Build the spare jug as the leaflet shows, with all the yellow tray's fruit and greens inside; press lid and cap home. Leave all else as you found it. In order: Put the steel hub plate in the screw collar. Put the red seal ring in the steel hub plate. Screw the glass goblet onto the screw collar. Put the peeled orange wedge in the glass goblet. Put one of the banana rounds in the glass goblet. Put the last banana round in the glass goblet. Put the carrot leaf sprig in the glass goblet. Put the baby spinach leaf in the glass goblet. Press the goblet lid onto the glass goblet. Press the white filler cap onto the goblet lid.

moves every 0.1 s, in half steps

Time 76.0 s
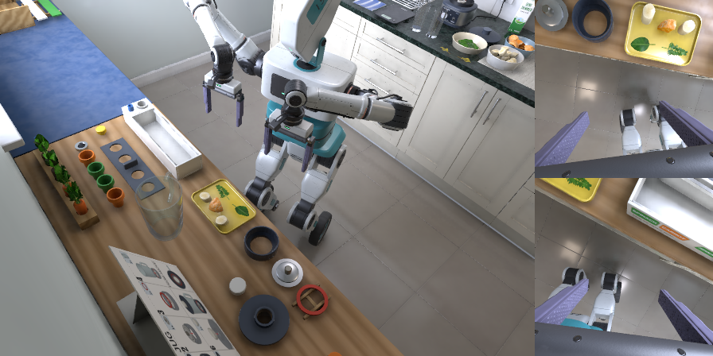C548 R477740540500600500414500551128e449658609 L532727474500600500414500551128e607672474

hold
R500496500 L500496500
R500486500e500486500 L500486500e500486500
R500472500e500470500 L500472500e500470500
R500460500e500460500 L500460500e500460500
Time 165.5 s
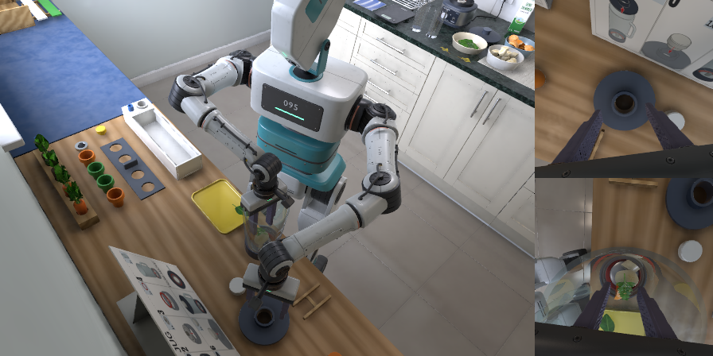C548 R514747421500600500420500441049e458661469 L519752359500600500405500532078e582671398

R499480502
R499458504
R496432505500498500500
R495414507e498456516
R494402510e498450521
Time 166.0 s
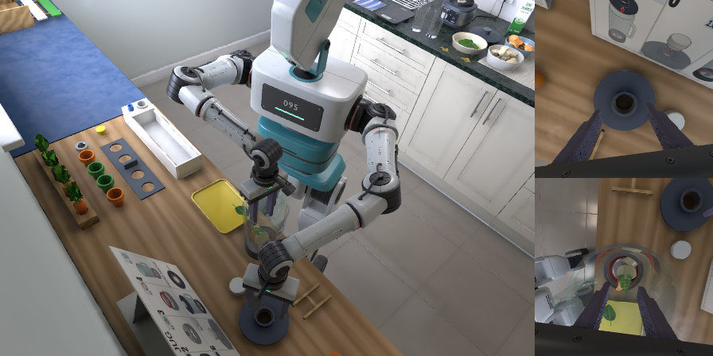C548 R514735422500600499420500440049e457654472 L519752359500600500405500532078e582671398

R494402517502498501500e497454525
R485410533e483458532
R474426550500498500500e466462543
R465470568500498500500e452478548
R462516576502498501500e443500547
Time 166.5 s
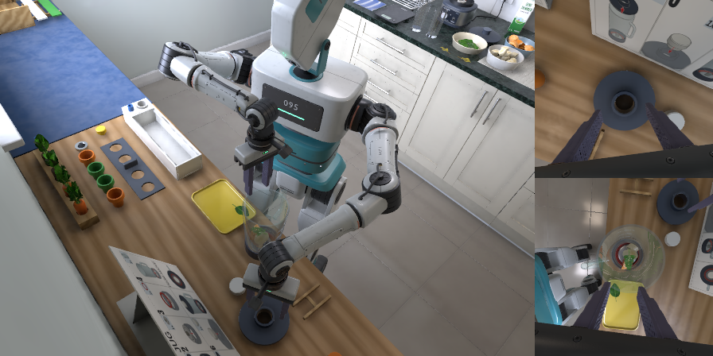C548 R509712431500600499421499439049e450644482 L519752359500600500405500532078e582671398

R466554566502498501500e448518534
R471580553e455530521
R477592543503498499500e465534512
R481594538
R484592530500498500500
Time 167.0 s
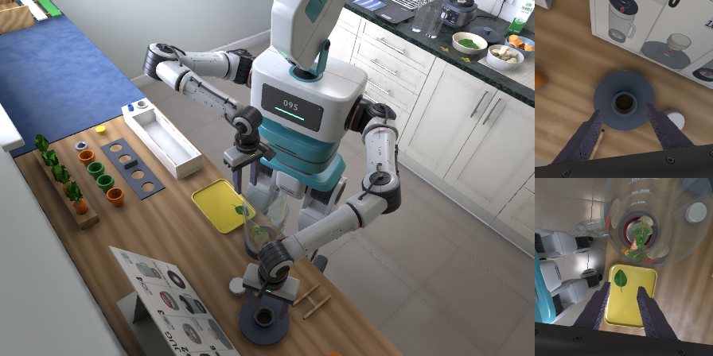C548 R500733448500600500422500437049e438651488 L519752359500600500405500532078e582671398

R488584525
R491564518
R495542513
R497520507
hold
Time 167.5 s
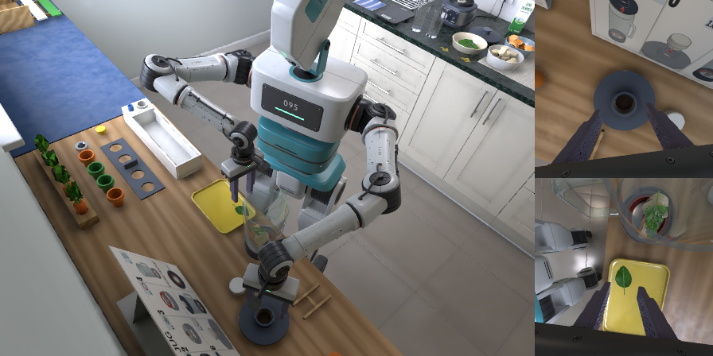C548 R498749453500600500423500437049e435659488 L519752359500600500405500532078e582671398

R500500500
hold
R501502498
R499514497
R499528497e503508493
R497546497
R497556497
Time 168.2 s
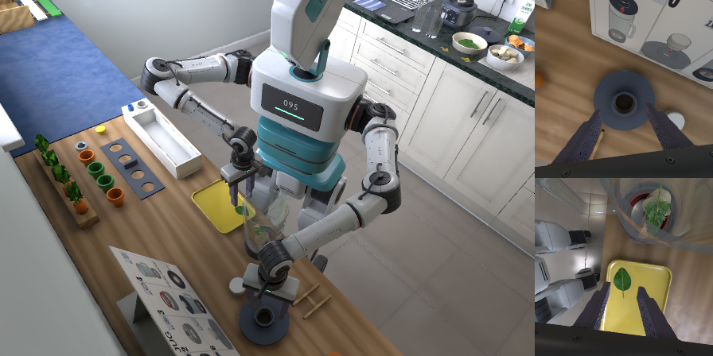C548 R498753452500600500423500437049e436662486 L519752359500600500405500532078e582671398

R497556497
R499550497
R500538500
R500528500
R503516503
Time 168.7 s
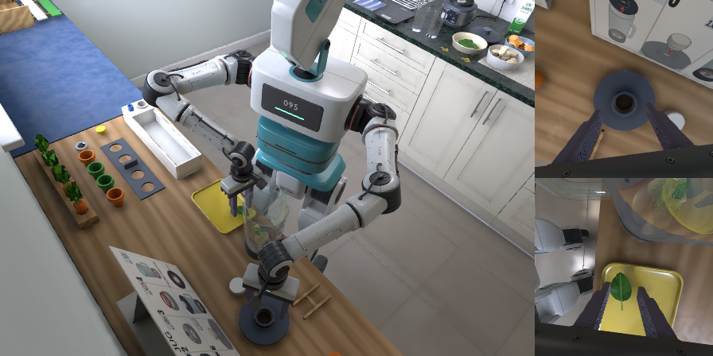C548 R498767452500600500423500437049e436669483 L519752359500600500405500532078e582671398

R506506507
R505508504
R500512500
R500510500
hold
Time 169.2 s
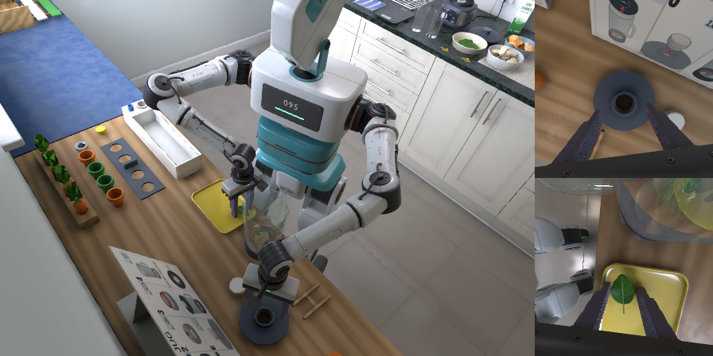C548 R498770453500600500423500437049e437671483 L519752359500600500405500532078e582671398

R500502500500500500497
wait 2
R500502500500500500496
hold
R500502500500500500497
hold
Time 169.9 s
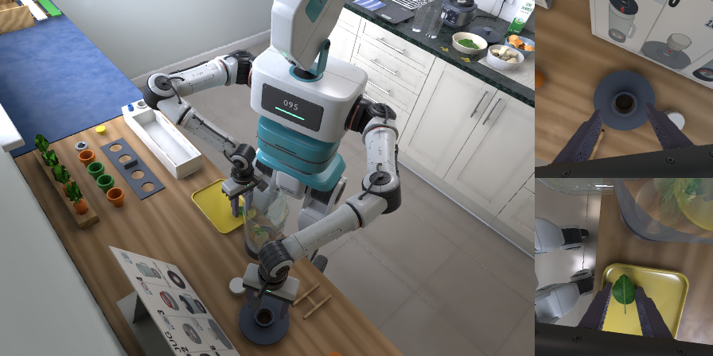C548 R498770453500600500423500437042e437671482 L519752359500600500405500532078e582671398

R500502500500500500497
hold
hold
hold
hold
R500482500e501482503
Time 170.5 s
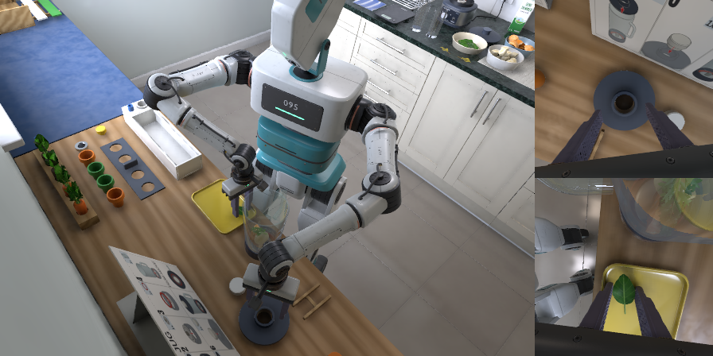C548 R498769453500600500423500437040e437671482 L519752359500600500405500532078e582671398

R500458500
R501430498
R500410500
R500400500
R500396500e498444527
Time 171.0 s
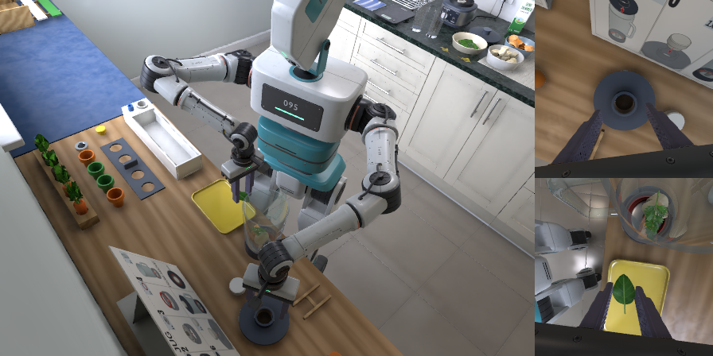C548 R498747453500600500423500437039e435659487 L519752359500600500405500532078e582671398

R500394500e503444527
R500394500e503450527
R500396500e505454526
R501400496e510458519
R514412475e524464499
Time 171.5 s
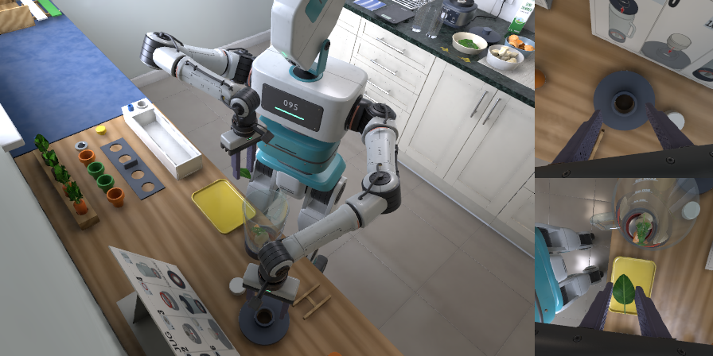C548 R499718452500600499423500437039e437645495 L519752359500600500405500532078e582671398

R525430452
R539462427
R547490411
R549504405
R546510408e572510440
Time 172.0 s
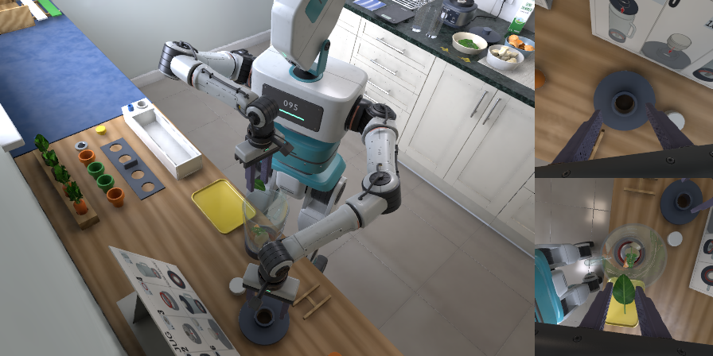C548 R510710430500600501423501437039e452643481 L519752359500600500405500532078e582671398

R538538423e560520450
R529568441e540536458
R516592463e517544468
R506604483e502546477
R504604491e498548482
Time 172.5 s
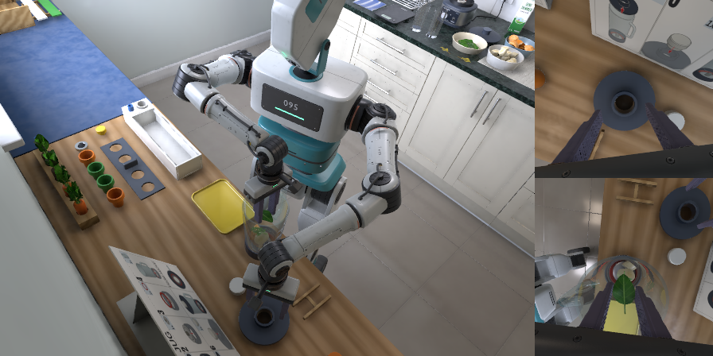C548 R516729419500600501423500437039e462653470 L519752359500600500405500532078e582671398

R505594493e499544485
R504570495
R501546496498500499515
R501524498
R500508500500500500500
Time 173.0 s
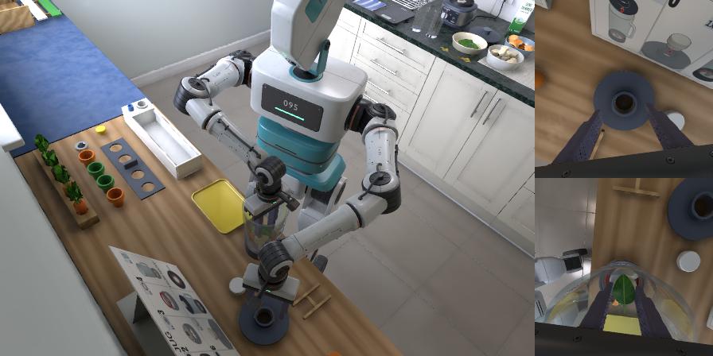C548 R517746418500600500423500437039e462661467 L519752359500600500405500532078e582671398

hold
hold
hold
hold
hold
R499480502 L498516499
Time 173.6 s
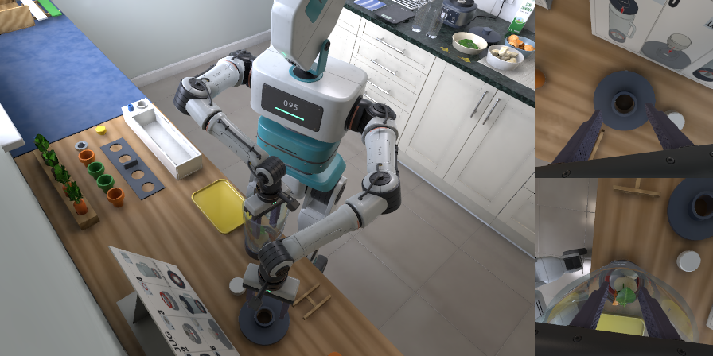C548 R517746418500600500423500437054e462661467 L519752359500600500405500532078e582671398

R497456503 L496534499
R495432502 L499548497
R492414505e497454518 L499552497
R491402507e498448521 L499544497
R489400511e495454524 L500528500500500500460
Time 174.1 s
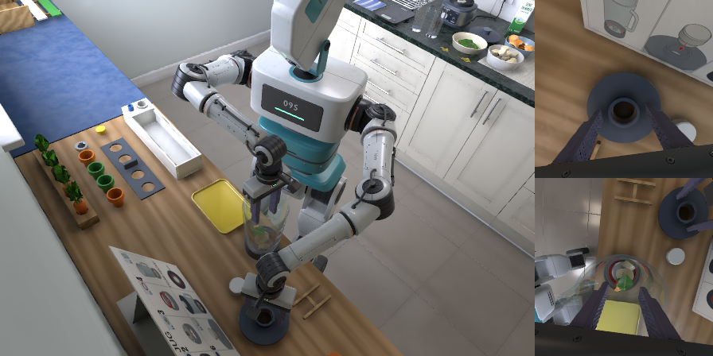C548 R515726419500600500423500437054e461651471 L518764358500600500405500532078e579677398

R468422528e470464533 L499514502500500500460
R443450547e443474547 L500504500500500500460
R426476559e428484558
R421494566e424494565 L500500500500500500460
R421502566e425502567 L500500500500500500490
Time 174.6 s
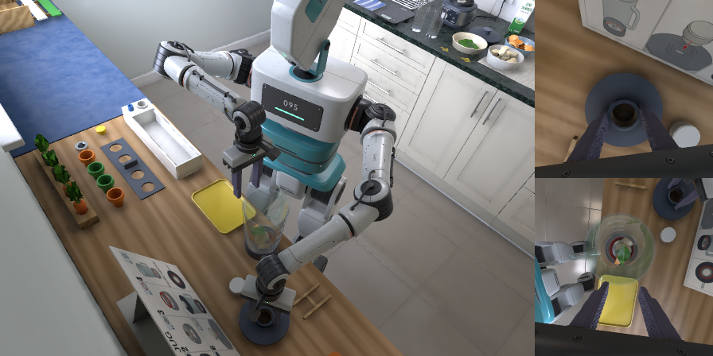C548 R500714432500600499423500437054e446645485 L518766358500600500405500532055e579678398

R419502565e430506571 L500500500500500500490
R418502567e436510578 L500500500500500500490
R418502567e440514582
R424502565e448516581
R431502557e458516576
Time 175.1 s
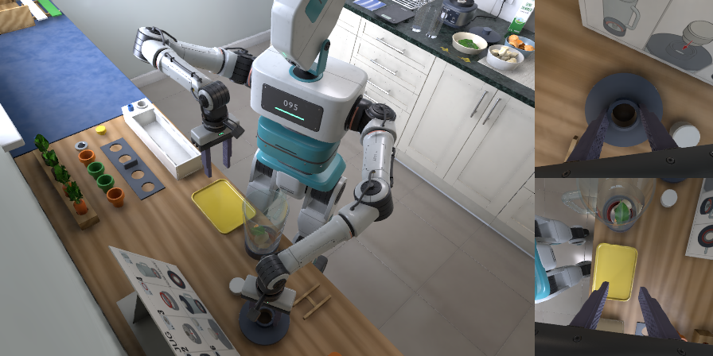C548 R477714450501600499423500437054e428648508 L518766358500600500405500532055e579678398

R447502544
R465500529
R484500513
R495500502
hold
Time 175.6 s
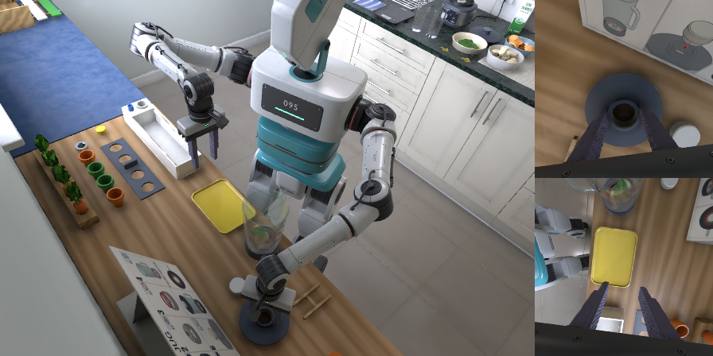C548 R469714457500600500423500437054e423651517 L518766358500600500405500532055e579678398

hold
L499480502
L499458504
L498434510
L499418519
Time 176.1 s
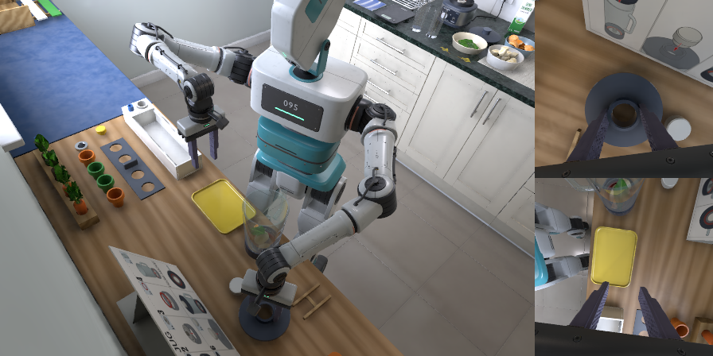C548 R469714457500600500423500437054e423651517 L518757359500600500405500532055e581674398

L500406523
L498404527
L497402529e509444510
L499404532
L499406536
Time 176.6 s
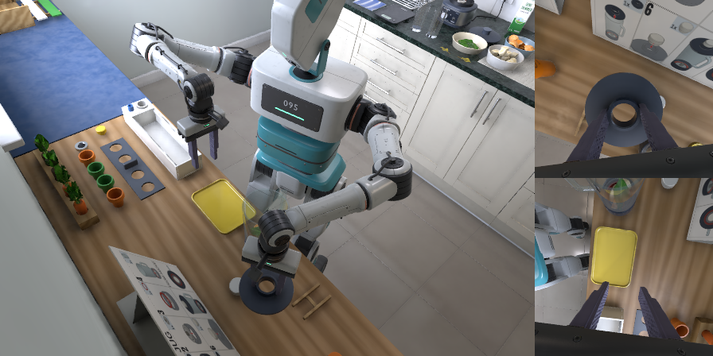C548 R469714457500600500423500437054e423651517 L517731367500600500405500532055e585659400

L498410544
L495418558
L495430569
L494448581
L494464592e511464515
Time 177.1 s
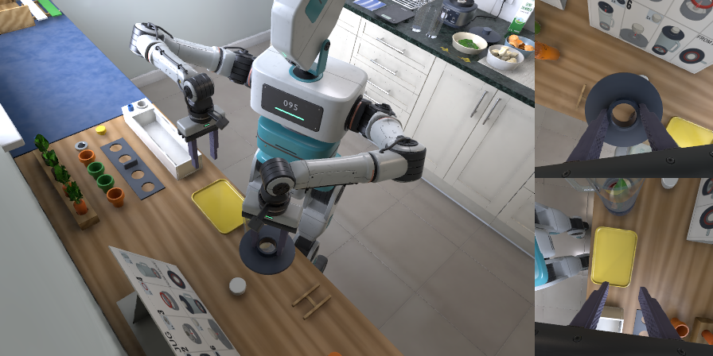C548 R469714457500600500423500437054e423651517 L517711382500600500405500532055e589648404

L492482598
L492494600
L493502596
L495504586500500500500
L496506565
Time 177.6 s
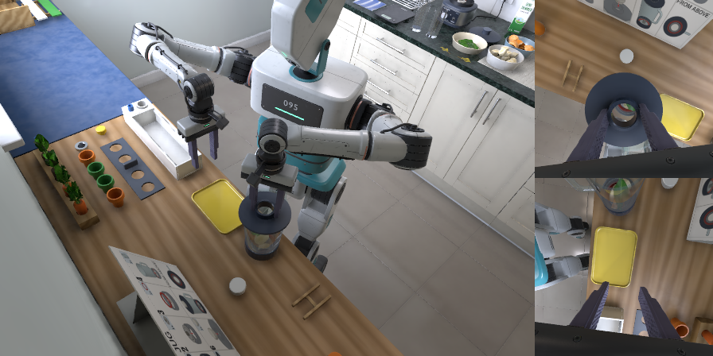C548 R469714457500600500423500437054e423651517 L515708410500600499405500532055e590642407

L497506542
R500500500 L497504520
hold
hold
hold
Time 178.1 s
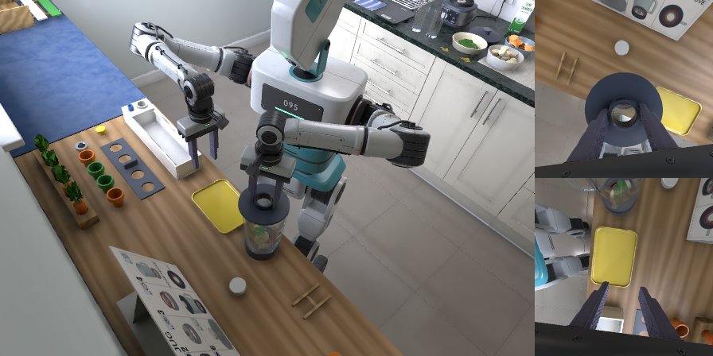C548 R469714457500600500423500437054e423651517 L514709416500600500405500532055e589641407

L507504509e505494504
L512510520e507494503
L508514518e504500500
L505520510e501504496
L502522505
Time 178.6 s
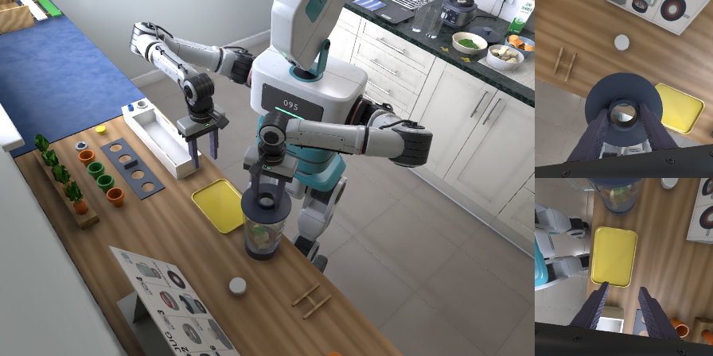C548 R469714457500600500423500437054e423651517 L516713420500600500405500532055e590641407

L501518503
L500516500
L500516500
hold
hold
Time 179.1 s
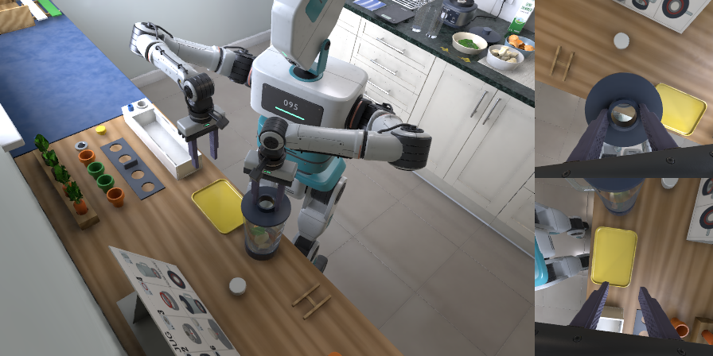C548 R469714457500600500423500437054e423651517 L516716420500600500405500532055e590642406

L500510500
L500518500
L500526500
L501532498
hold
hold
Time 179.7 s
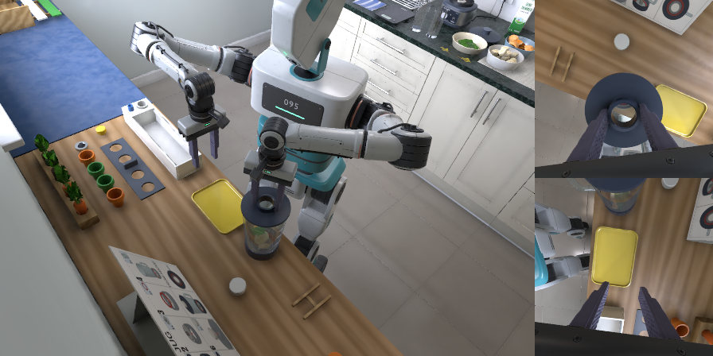C548 R469714458500600500423500437054e423651517 L516717420499600499405500532055e590643406

L502520501
L502508501
L500500500
L500496500
L500494500
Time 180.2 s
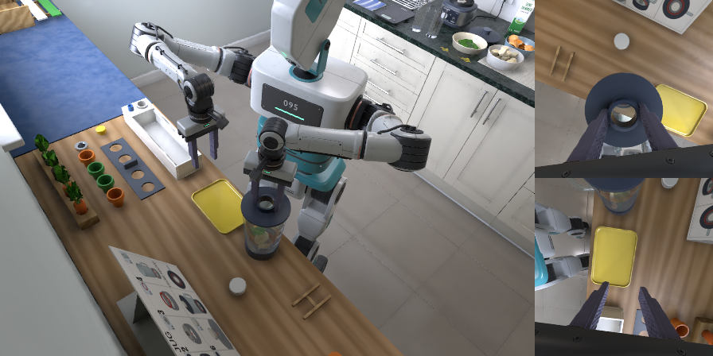C548 R469714457500600500423500437054e423651517 L516717420500600500405500532055e590643406

hold
hold
L500500500500500500500
hold
hold
hold
L500500500500500500517
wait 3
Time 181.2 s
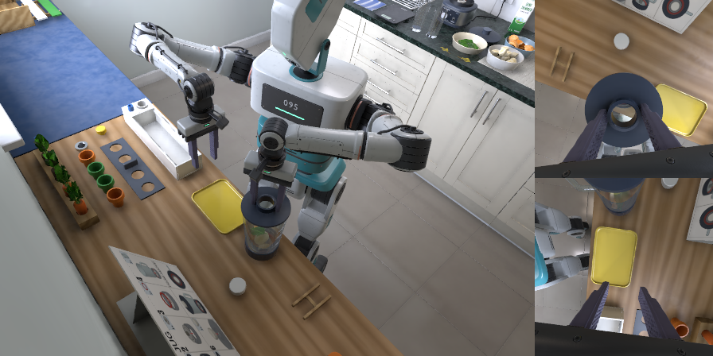C548 R469714457500600500423500437054e423651517 L516717420500600500405500532070e590643406

hold
hold
L499494497500498500500
L497476492501492498500
L490464477501482498500
L476466450500472500500
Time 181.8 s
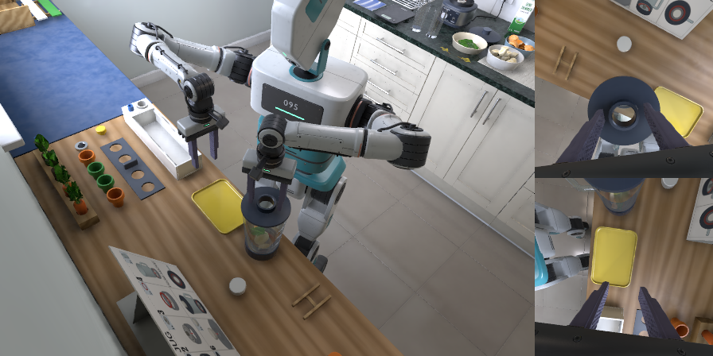C548 R469714457500600500423500437054e423651517 L515712417500600500403500525072e589642407

L467482429500466500500
L464510420500462500500
L464536420500462500500e463520496
L467556429499462502500
L472572440497462501500
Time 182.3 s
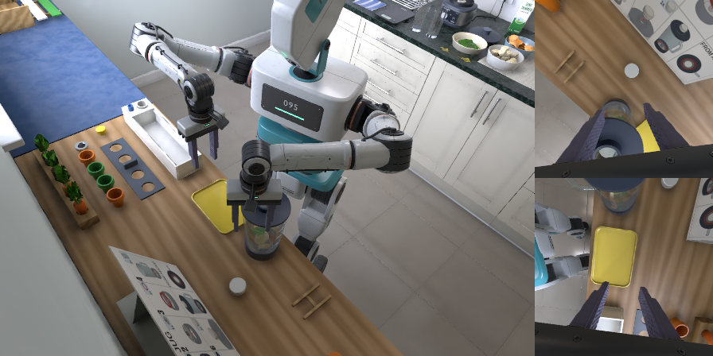C548 R469714457500600500423500437054e423651517 L505717397500600501400500490072e580646406

L476584450498464499500
L480590458497468501500
L484594464497474501500
L485592466499476502500
L486586471499478502500e476544495
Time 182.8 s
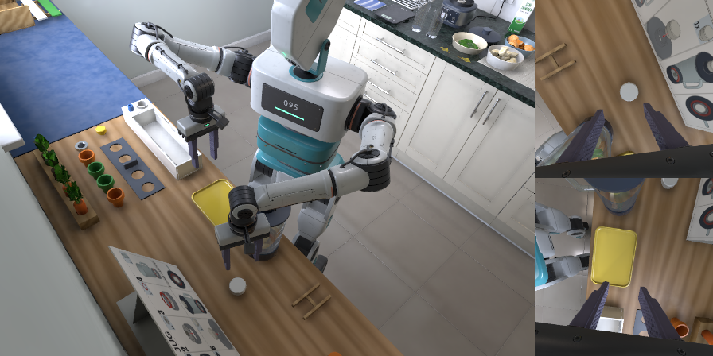C548 R469714457500600500423500437054e423651517 L500741385501600500408501462072e571660403

L489574479499482502500e477536498
L492554486499486502500
L495534490498490499500
L498516495
hold
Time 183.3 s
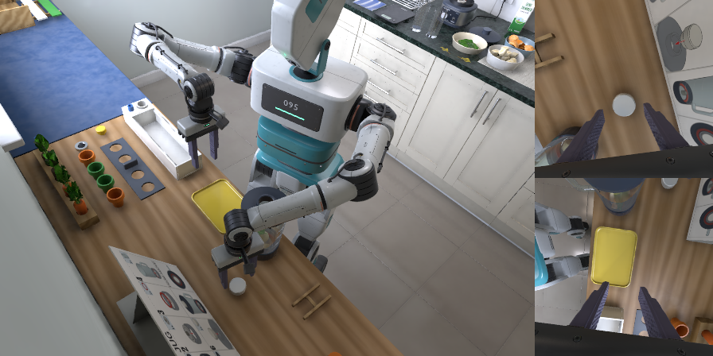C548 R469714457500600500423500437054e423651517 L498754381501600500413501451072e567667403

hold
hold
hold
L500514500
L500530500
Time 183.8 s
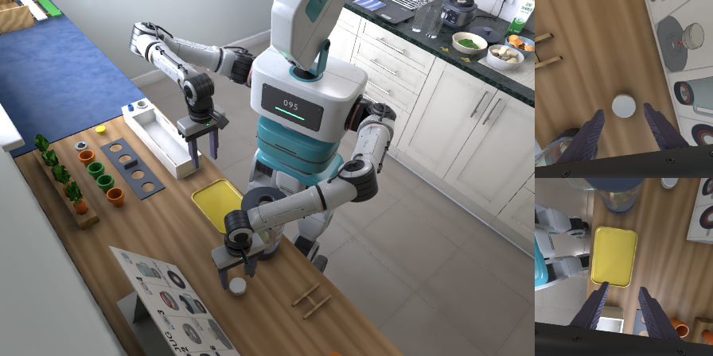C548 R469714457500600500423500437054e423651517 L498757381501600500413500451072e567667403

L500542500
L502546501
L500538500
L500526500
L500514500
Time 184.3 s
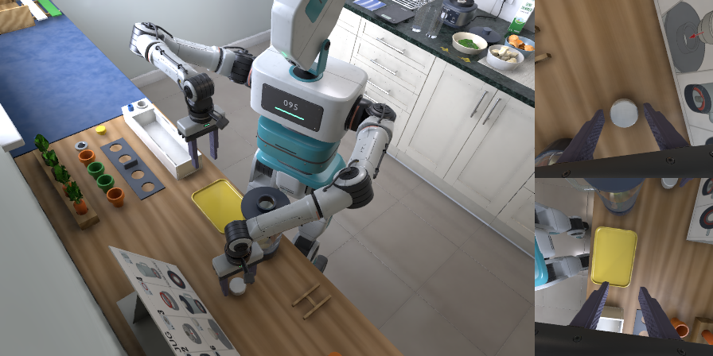C548 R469714457500600500423500437054e423651517 L499766381501600500413501451072e566673403

L499504502
hold
L500498500499500502460
L500500500501500503460
L500500500502500501460
